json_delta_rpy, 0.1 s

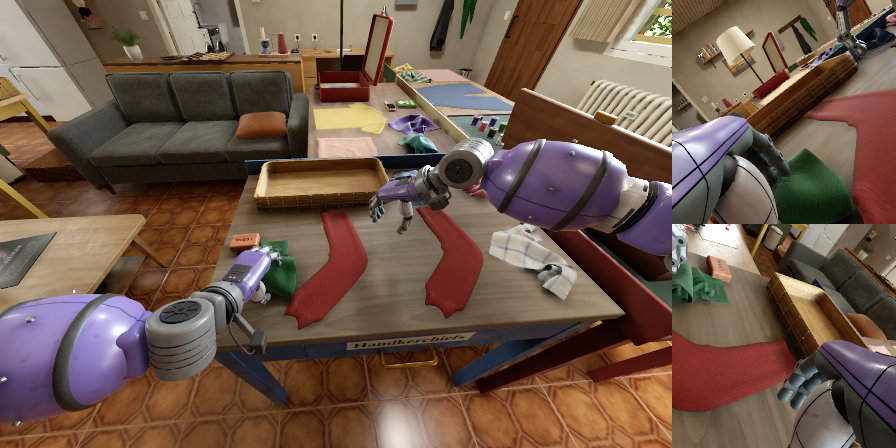R 562 -169 878, 0 0 -100, 70 71 0, 53, tips 15 13 124, 21 80 125, 4 81 125, -13 80 122. L 453 112 836, 36 -9 -93, -90 22 -37, 58, tips 15 -10 125, 21 -83 125, 4 -83 126, -13 -84 122. Base. Head -5 45. Camera 182 -7 1266, 70 -6 -71, -9 -100 0

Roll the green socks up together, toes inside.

{"left": {"position": {"x": 0.0, "y": 0.1, "z": -2.5}}}
